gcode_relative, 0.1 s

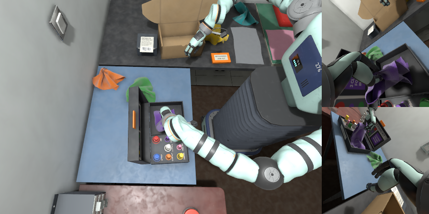R 469 -214 162, 7 5 -100, 82 57 8, 26, tips 13 20 104, 17 59 105, 3 58 105. L 609 124 134, 1 -2 -100, -40 92 -2, 0, tips 12 -23 103, 17 -35 103, 3 -35 104. Base. Camera 647 379 870, -2 -39 -92, -100 1 2

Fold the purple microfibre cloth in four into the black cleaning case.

T1 G91 G1 X0.0 Y0.0 Z0.0 A0.0 B0.0 C0.0 S26.4
T2 G91 G1 X-1.4 Y4.1 Z-4.9 A-0.1 B0.2 C-1.8 S0.0
